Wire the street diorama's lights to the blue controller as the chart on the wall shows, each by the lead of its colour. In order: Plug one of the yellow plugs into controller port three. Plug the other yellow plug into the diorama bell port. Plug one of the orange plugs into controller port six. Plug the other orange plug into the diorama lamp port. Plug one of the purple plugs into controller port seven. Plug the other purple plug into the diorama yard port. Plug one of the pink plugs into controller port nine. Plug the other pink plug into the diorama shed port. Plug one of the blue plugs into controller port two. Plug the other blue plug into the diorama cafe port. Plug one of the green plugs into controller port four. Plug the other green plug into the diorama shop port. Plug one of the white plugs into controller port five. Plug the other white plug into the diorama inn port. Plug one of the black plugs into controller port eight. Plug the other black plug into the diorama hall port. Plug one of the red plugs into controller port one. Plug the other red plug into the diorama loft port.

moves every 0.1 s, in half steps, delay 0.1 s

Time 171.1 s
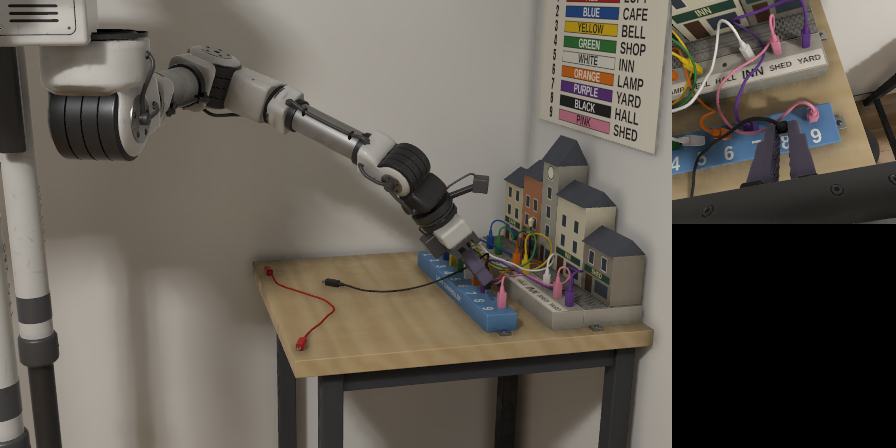C515 R559612590559580513521500402011e447532615

R511514502
R521506509
R523498513
R521498512
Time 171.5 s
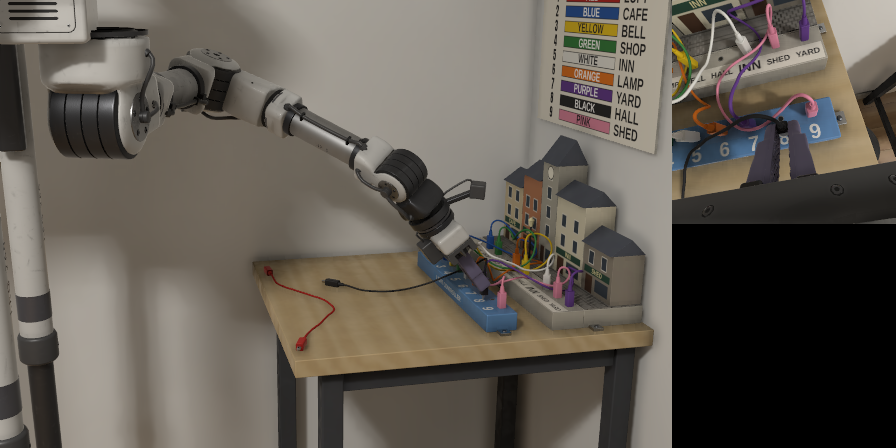C515 R560615590559580513521500402011e448534615

R514500507
hold
hold
hold
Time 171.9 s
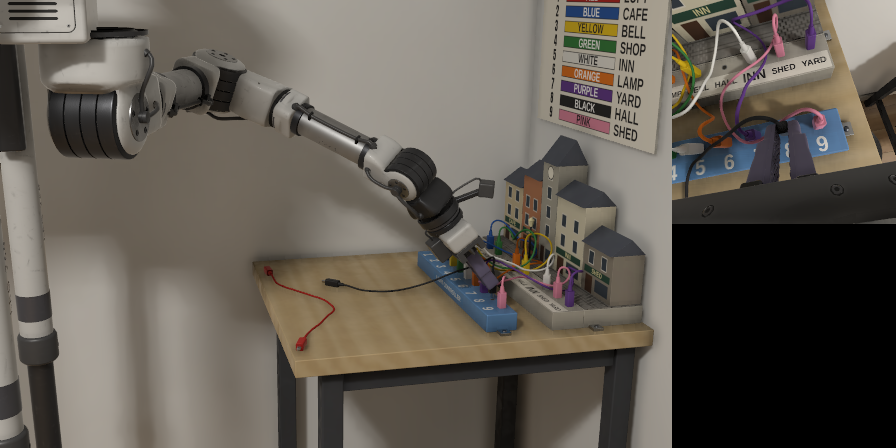C515 R563614592559580513521500402011e450534615

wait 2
R500508500
R500514500
R500518500
R500520500
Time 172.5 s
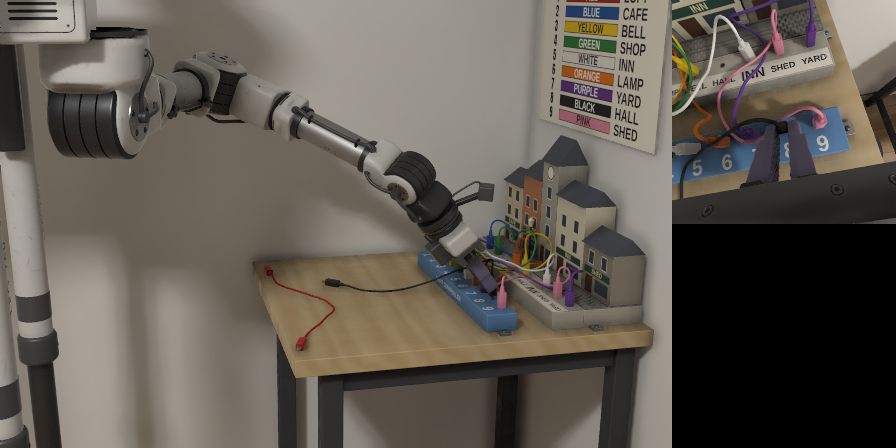C515 R563616592559580513521500402011e450535615

R500522500e506508499
R500526500
hold
R499520502
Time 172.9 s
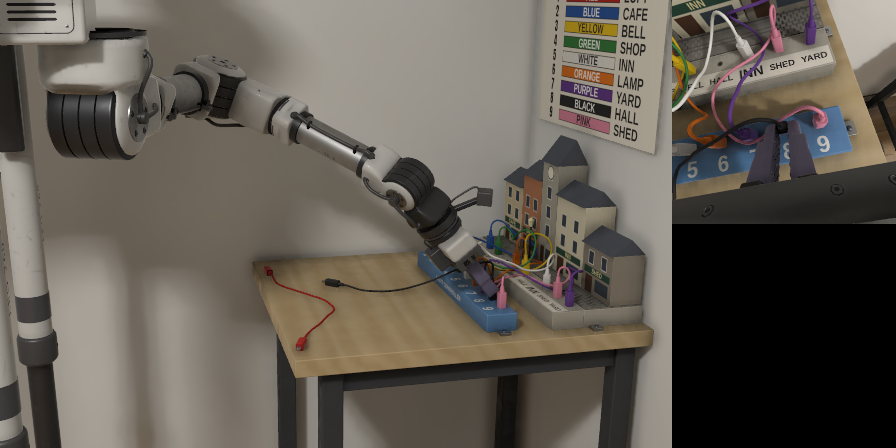C515 R563618592560579513521500402011e450537615

hold
hold
R499510502
R499502502498500503510
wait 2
